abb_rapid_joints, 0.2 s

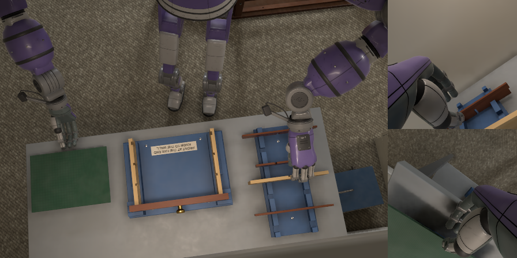R joints 50 67 -78 94 36 -21 -141, 480 -336 36, 92 28 -27, -26 -8 -96, 16, tips 15 31 124, 21 62 125, 4 63 125, -12 63 122. L joints 99 77 -122 120 -1 -57 105, 461 365 163, 34 14 -93, -89 -26 -37, 27, tips 15 -26 124, 21 -68 125, 4 -68 125, -12 -68 121. Torso joints 516. Base. Camera 622 112 1193, -22 -4 -98, -16 99 0
T_ROB_R: MoveAbsJ [49.6,67.0,-78.1,94.0,36.3,-21.2,-140.6], vmax, fine, tool0;
T_ROB_R: g_MoveTo 16.3;
T_ROB_R: Set_thumb [14.9,31.1,124.1];
T_ROB_R: Set_index [20.8,62.1,125.1];
T_ROB_R: Set_middle [4.1,62.6,124.9];
T_ROB_R: Set_ring [-12.4,62.8,121.7];
T_ROB_L: MoveAbsJ [98.6,77.3,-121.7,120.4,-1.1,-57.0,105.2], vmax, fine, tool0;
T_ROB_L: g_MoveTo 26.8;
T_ROB_L: Set_thumb [15.0,-25.9,124.4];
T_ROB_L: Set_index [20.6,-67.7,125.4];
T_ROB_L: Set_middle [4.1,-67.7,125.5];
T_ROB_L: Set_ring [-12.5,-67.8,121.3];
Set_torso [516.1];
Set_base [0.0,0.0,0.0];

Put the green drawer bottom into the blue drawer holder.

T_ROB_R: MoveAbsJ [50.5,66.5,-78.6,93.3,37.3,-21.2,-141.4], vmax, fine, tool0;
T_ROB_R: g_MoveTo 16.7;
T_ROB_R: Set_thumb [15.0,31.0,124.1];
T_ROB_R: Set_index [21.4,62.6,125.3];
T_ROB_R: Set_middle [4.1,62.8,125.0];
T_ROB_R: Set_ring [-12.4,63.3,121.8];
T_ROB_L: MoveAbsJ [98.6,77.3,-121.7,120.3,-1.0,-57.1,105.3], vmax, fine, tool0;
T_ROB_L: g_MoveTo 27.1;
T_ROB_L: Set_thumb [15.3,-25.8,124.4];
T_ROB_L: Set_index [20.6,-67.7,125.3];
T_ROB_L: Set_middle [4.1,-67.8,125.4];
T_ROB_L: Set_ring [-12.5,-67.3,121.3];
Set_base [0.0,-0.2,0.0];
